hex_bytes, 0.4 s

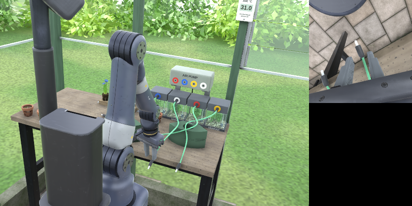R 35 723 1065, 8 99 12, -79 0 62, 29. Base. Camera 746, 3 41 91, 100 -7 0

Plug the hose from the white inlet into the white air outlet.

7FE7F39938107FC7F8BC0800800800
